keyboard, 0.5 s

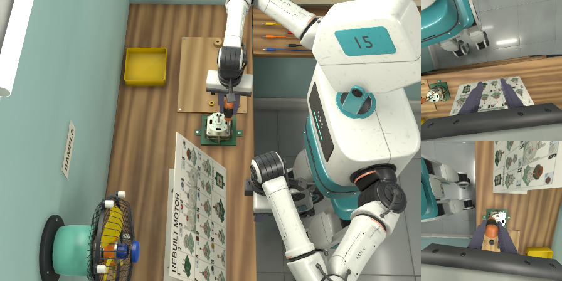R 48 1357 818, 0 100 0, -99 0 14, 31. L 121 1294 473, 0 100 0, -2 0 -100, 51. Base. Camera 1578, 0 89 46, 100 1 0

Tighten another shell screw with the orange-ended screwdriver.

R> a3 w3 e63 x9
